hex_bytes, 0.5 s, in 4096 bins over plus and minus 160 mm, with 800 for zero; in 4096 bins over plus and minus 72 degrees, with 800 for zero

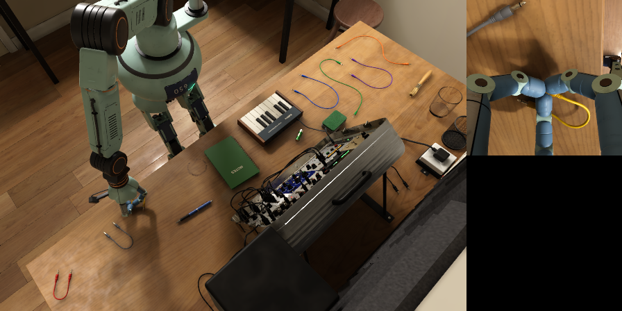R -364 1088 439, 0 99 -14, 0 14 99, 3, tips 0 -7 131, 8 4 133, -11 6 133. Base. Camera 1099, -2 87 50, 100 3 0

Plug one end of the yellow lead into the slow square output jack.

7FF7D068D800800800FFF80080C7F87F37F27DE80F7F27DE800800800
